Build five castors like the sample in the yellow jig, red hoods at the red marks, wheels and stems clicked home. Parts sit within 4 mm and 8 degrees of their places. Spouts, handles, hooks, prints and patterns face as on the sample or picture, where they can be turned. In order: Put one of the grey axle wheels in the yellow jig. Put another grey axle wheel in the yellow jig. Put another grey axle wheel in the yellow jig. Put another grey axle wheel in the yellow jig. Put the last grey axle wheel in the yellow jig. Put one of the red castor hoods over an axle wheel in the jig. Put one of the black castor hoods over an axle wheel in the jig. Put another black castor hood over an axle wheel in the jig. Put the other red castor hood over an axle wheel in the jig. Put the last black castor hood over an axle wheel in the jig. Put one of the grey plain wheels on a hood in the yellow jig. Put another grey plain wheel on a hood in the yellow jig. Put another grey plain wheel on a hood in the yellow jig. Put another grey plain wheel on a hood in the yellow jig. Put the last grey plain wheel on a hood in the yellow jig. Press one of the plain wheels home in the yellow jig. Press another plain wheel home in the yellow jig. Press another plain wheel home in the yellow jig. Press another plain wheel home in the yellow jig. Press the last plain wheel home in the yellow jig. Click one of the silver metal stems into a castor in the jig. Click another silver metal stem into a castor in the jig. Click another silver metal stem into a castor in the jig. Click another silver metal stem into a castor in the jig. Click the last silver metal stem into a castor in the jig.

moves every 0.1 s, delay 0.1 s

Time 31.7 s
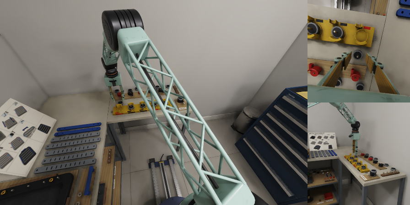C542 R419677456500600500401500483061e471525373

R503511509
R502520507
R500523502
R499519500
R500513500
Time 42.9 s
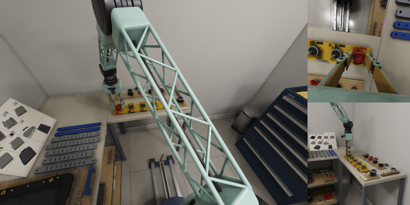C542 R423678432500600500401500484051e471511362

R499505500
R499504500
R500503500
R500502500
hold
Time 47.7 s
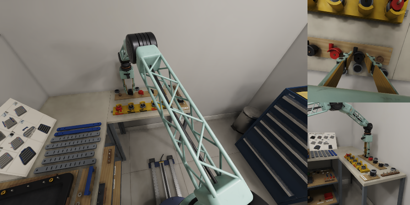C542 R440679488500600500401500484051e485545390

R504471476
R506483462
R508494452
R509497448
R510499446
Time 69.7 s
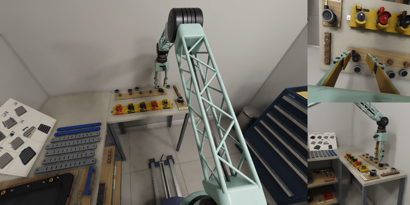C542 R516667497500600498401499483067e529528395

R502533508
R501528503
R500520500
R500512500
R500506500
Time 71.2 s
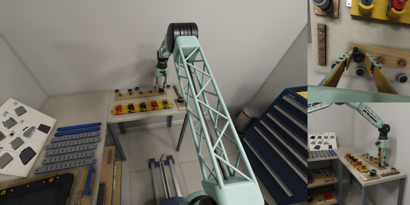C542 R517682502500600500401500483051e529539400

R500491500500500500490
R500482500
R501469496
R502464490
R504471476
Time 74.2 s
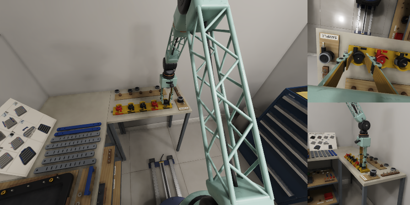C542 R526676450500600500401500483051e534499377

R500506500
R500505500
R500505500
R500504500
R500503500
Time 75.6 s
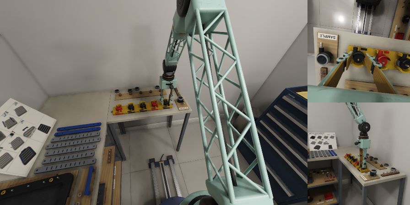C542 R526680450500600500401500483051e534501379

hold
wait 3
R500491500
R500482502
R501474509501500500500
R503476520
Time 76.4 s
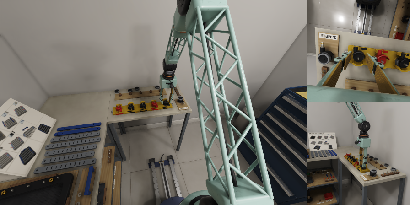C542 R526675451500600500401500483062e534498376

R506484534501500500500
R508494547502500501500
R509501555503500501500
R509501556504500501500
R509501556504500500500
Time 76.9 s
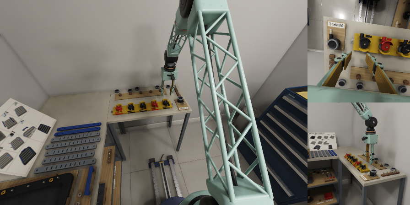C542 R529669471499600502401499483062e537507383

R509502556505500500500
R509502556505500500500
R510501556506500500500
R510501557506500501500
R510502556506500501500
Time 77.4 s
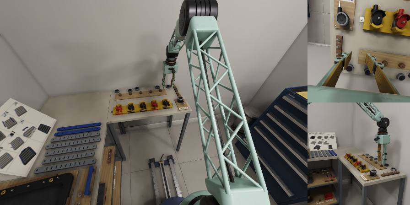C542 R534669500499600507401500483062e541525395

R509504555506500500500
R508507551506500500500
R506516540
R505525526
R502526514
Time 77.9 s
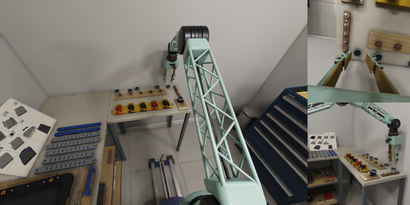C542 R538672523498599511401500483062e543544403

R501519505
R500509501
R500503500
hold
hold
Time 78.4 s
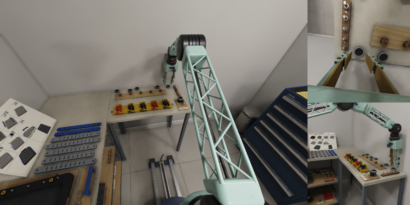C542 R538680526498599513401500483062e543551406

R500505500
R500511500
R500516499
R500516499
R500512500
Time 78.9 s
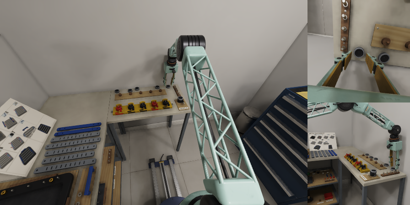C542 R538684526498599513401500483061e543553406

R500508501
R500504500
hold
hold
hold
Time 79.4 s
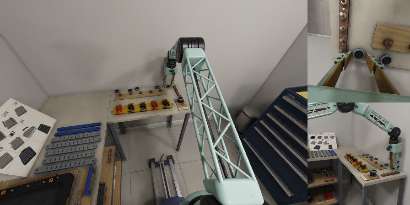C542 R538687526498599513401500483062e543554407

R500500500500500500460
R500500500500500500460
R500500500500500500460
R500500500500500500460
R500500500500500500460
R500500500500500500490
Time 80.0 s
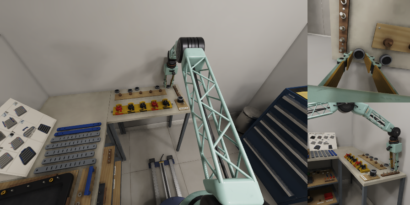C542 R538687526498599513401500483049e543554407

R500496500500500500490
R500488500500500500490
R500474498
R499461496
R497456487
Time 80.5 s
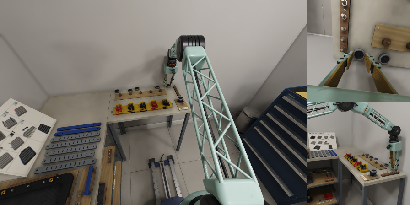C542 R538682525498599514401500483048e543551405

R495464474
R493477461
R492488452
R490496448
R490499446
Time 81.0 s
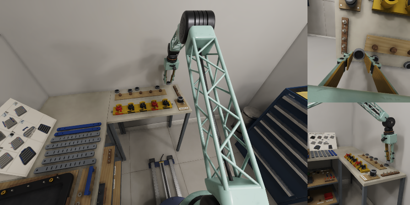C542 R536667511498599516401501483048e542525395

R490500446
R491500447
R491501447
R490501447
R490500447
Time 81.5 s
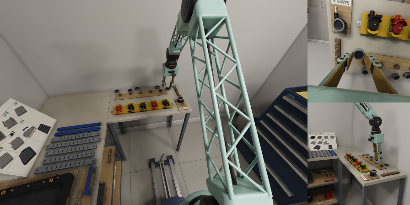C542 R530667480498599516401501483048e538501379

R490500448
R491502452
R493506460
R495509472
R497512485
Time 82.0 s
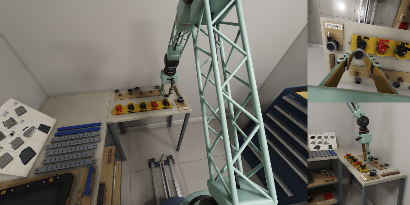C542 R526668456498599515401501483048e535491370

R498510495
R500506499
hold
R500500500
hold
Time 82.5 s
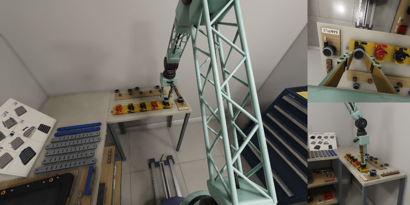C542 R525671454498599513401500483048e535493371

R500501500
R500503500
R500506500
R500507500
R500507500
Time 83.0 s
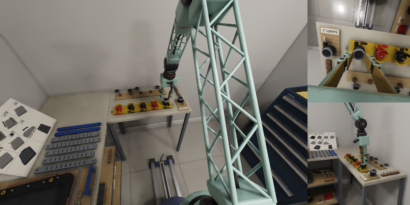C542 R525673454498599513401500483048e535494372

R500506500
R500505500
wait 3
R500500500
hold
hold
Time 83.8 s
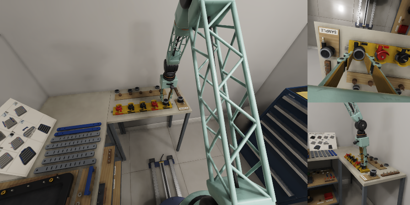C542 R525675454498599513401500483048e534495374

hold
R500500500500500500512
hold
hold
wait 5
R500492501
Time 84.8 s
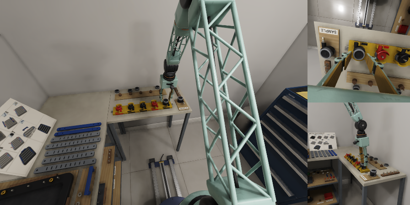C542 R525675454498599513401500483061e534495374

R499485503
R497484511
R494492522
R491498538501500500500
R488500550
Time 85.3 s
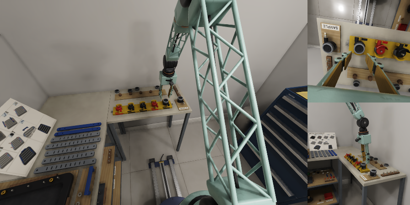C542 R523670462498599514401500483061e534496374

R487500557502500501500
R486501558
R486500558503500501500
R486500558504500500500
R486501558
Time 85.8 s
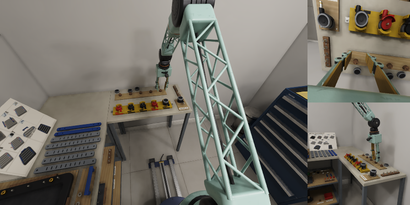C542 R516669492498599514401500483061e530514387

R486501558504500501500
R486502558505500501500
R487505555
R488514543
R492525530
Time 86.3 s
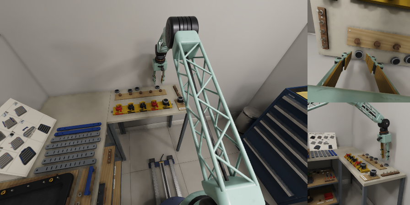C542 R509671519497599515401500483061e527538399

R496526516504500501500
R499519507
R500509501
hold
hold
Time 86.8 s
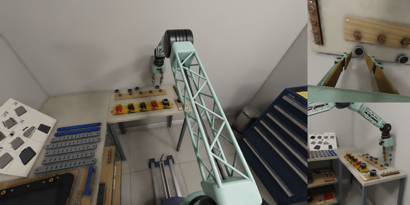C542 R508680523497598518401500483061e526545402

hold
hold
hold
R501501500
hold
hold
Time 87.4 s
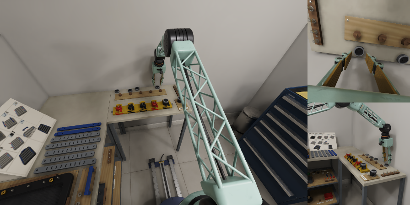C542 R509680523497598519401500483061e526544402

hold
R500505500
R500511500
R500516500
R500515499
R500511499
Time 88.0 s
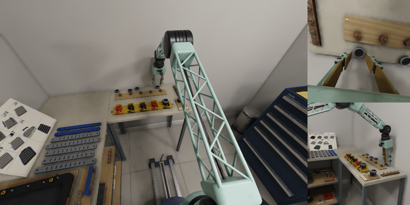C542 R509684523497598519401500483061e526548403

R500508500
hold
hold
hold
hold
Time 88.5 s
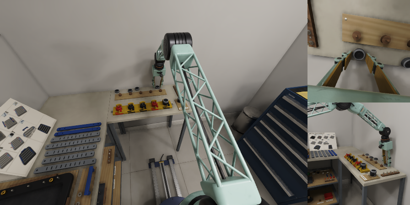C542 R509687523497598519401500483061e526549404

R500501500500500500460
R500500500500500500460
R500500500500500500460
hold
R500500500500500500460
R500500500500500500490
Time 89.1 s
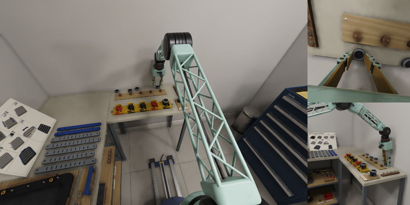C542 R509687523497598519401500483049e526549404

R500499500500500500490
R500492500500500500490
R499481499
R499466497
R499457492
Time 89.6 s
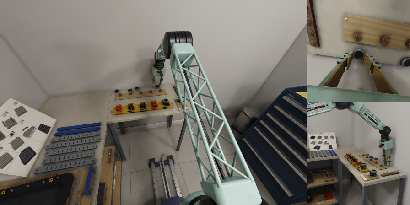C542 R509684523496598519401500483048e526546403

R498460479
R496470465
R495484454
R494493448
R494499446
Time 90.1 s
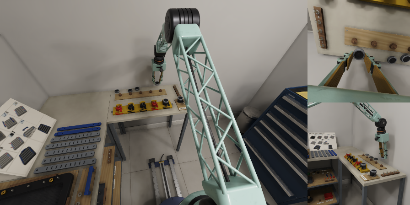C542 R507667510496598521401500483048e526523392

R493500446
R493501446
R493501446
R494501446
R494500446
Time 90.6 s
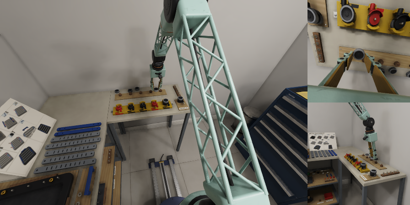C542 R504667482496598521401500483048e523504379

R494501446
R494501448
R494504455
R495508463
R497511478
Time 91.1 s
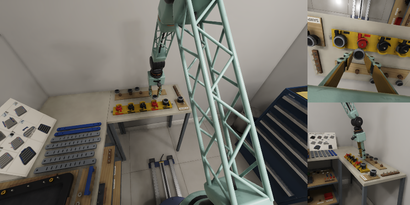C542 R500668453496598521401500483048e519490366

R499512490
R500508498
R500504500
hold
hold
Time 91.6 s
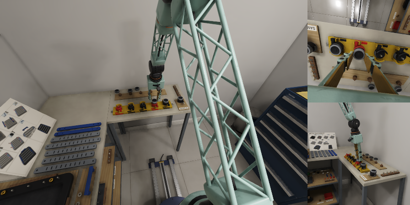C542 R500671449497598519401500483048e519491367

R500502500
R500504500
R500506500
R500507500
R500507500
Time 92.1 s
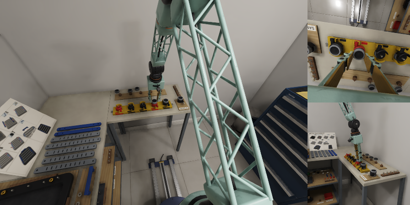C542 R500673449497598519401500483048e519492368

R500507500
hold
hold
hold
R500501500500500500513
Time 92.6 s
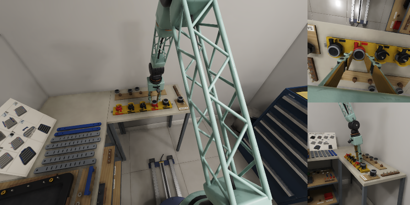C542 R500675449497598519401500483048e518494369

hold
hold
hold
hold
hold
hold
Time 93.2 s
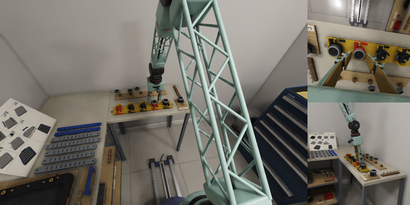C542 R500675449497598519401500483061e518494369

R500492500
R499485502
R494484508
R487491518
R478497531500500500500
R472499541501500500500
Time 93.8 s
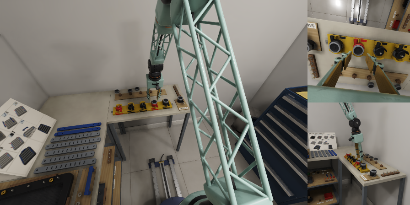C542 R497670452497598519401500483061e518492368

R468501547502500500500
R467500548
R467500548503500501500
R466501548
R466501548504500501500
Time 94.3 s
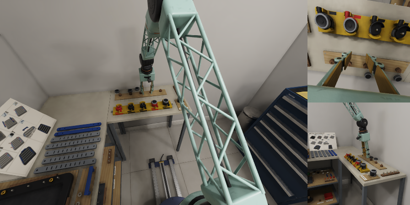C542 R480670478497598519401500483061e507509379

R467500548
R467500548504500501500
R467501548
R467503547504500501500
R469505546
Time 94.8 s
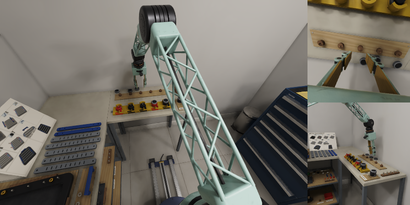C542 R464669500497598520401501483061e500526387

R475514536504500502500
R483524525
R492525513
R497519506
R499509501
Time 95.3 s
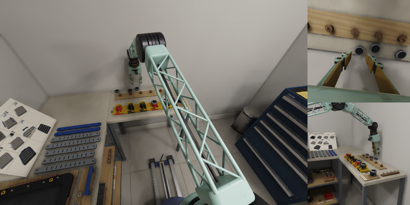C542 R454677515497598521401500484061e494548395

R500503500
hold
hold
hold
hold
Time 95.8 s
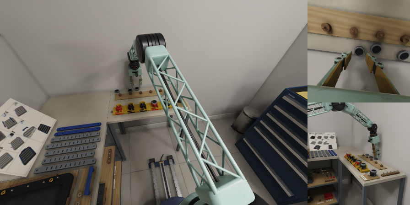C542 R453680516496597523401500483061e494548395

R500499500
hold
hold
hold
R499505500
R499510500
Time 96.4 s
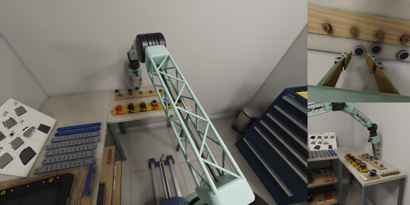C542 R453680516496597524401500483061e494548395

R500515500
R500515500
R500513500
R500510500
hold
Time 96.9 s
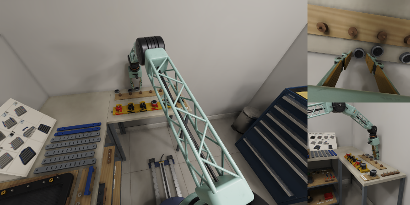C542 R453686516496597523401500483061e494552396

hold
hold
hold
R500500500500500500460
R500500500500500500460
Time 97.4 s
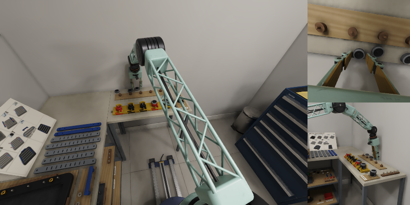C542 R453687516496597524401500483061e494552397

R500500500500500500460
R500500500500500500460
R500500500500500500490
R500500500500500500490
R500499500500500500490
R500492500
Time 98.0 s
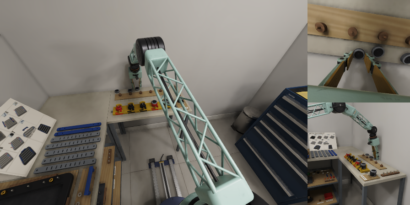C542 R453687516496597524401500483048e494552396

R500482500
R501466497
R502458491
R506459479
R509469467
